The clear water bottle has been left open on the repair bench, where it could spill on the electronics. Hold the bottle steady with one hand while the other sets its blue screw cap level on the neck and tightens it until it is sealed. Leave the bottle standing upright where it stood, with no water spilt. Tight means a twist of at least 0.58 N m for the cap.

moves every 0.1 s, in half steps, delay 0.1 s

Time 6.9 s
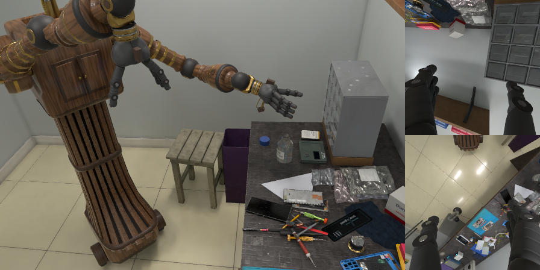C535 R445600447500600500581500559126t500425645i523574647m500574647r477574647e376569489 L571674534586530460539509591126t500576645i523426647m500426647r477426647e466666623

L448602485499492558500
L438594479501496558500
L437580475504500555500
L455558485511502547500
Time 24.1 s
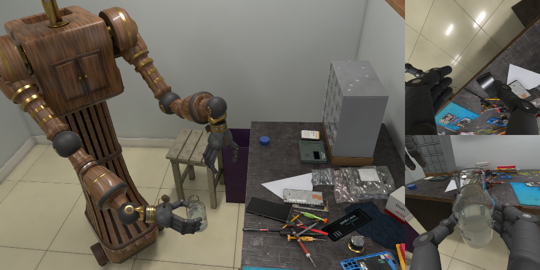C535 R469730452595526514515500401063t500464645i523543646m500545646r477545646e357671492 L499707495505599487588502548078t500548645i523453647m500453647r477453647e445678564

L555518587504468501500
L555518587504466501500
L555516589503466503500
L555518589503466503500
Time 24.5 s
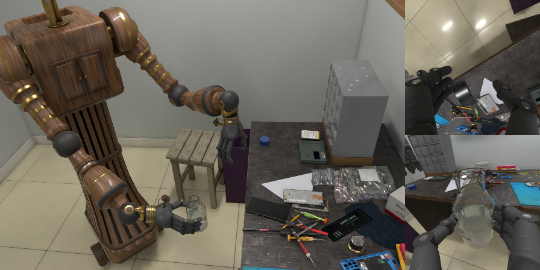C535 R469730452595526514515500401063t500464645i523543646m500545646r477545646e357671492 L512712515506600492572501569078t500548645i523453647m500453647r477453647e454678580

L555518589503466503500
L557518588503466503500
L557518588503468503500
L555518587503468503500
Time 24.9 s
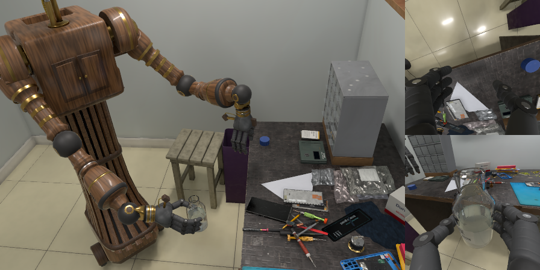C535 R469730452595526514515500401063t500464645i523543646m500545646r477545646e357671492 L525716534505600496552501586078t500548645i523453647m500453647r477453647e462674595

L555518587503466503500
L555520589503466503500
L555522589501466502500
L554524585501466502500
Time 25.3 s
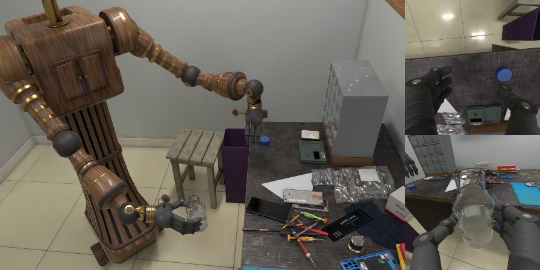C535 R469730452595526514515500401063t500464645i523543646m500545646r477545646e357671492 L536720551502600499531500595078t500548645i523453647m500453647r477453647e468668606

L549532576501470504500
L542538565501474502500
L530538550502482501500
L523532537502488499500
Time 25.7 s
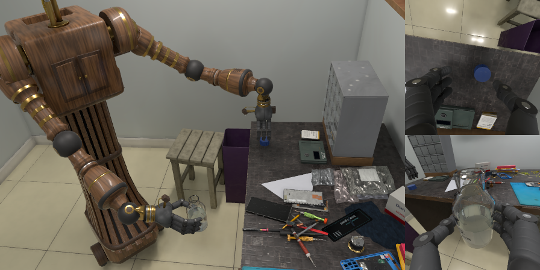C535 R469730452595527514515500401063t500464645i523543646m500545646r477545646e357671492 L548729569500600500506500600078t500548645i523453647m500453647r477453647e472663610

L515520523
L506512515
L502504508
hold
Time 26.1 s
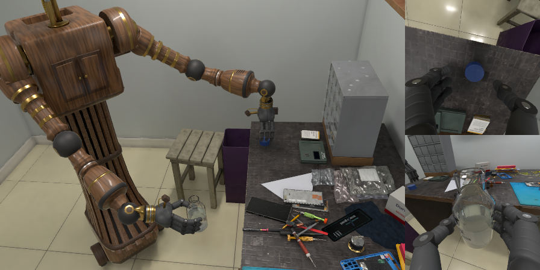C535 R469730452595527514515500401063t500464645i523543646m500545646r477545646e357671492 L550733574500600500503500600078t500548645i523453647m500453647r477453647e473662608

hold
hold
L496514501t500495500i500505500m500505500r500505500
L495528503
